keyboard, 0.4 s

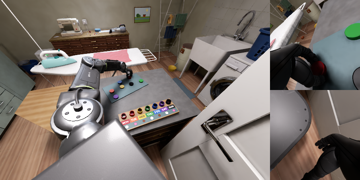R 167 1007 -282, -31 87 -39, 67 49 57, 81, tips 13 -10 103, 18 89 104, 3 90 105, -11 90 102, -24 88 86. L -56 560 699, 0 100 0, -52 0 -85, 34, tips 13 -17 104, 20 -63 105, 5 -64 105, -8 -34 52, -17 -34 47. Base. Head 48 47. Camera 1362, 0 73 68, 100 0 0

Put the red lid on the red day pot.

L> r35 s15 e8 x15 ring -1 0 -3 little -1 1 -2
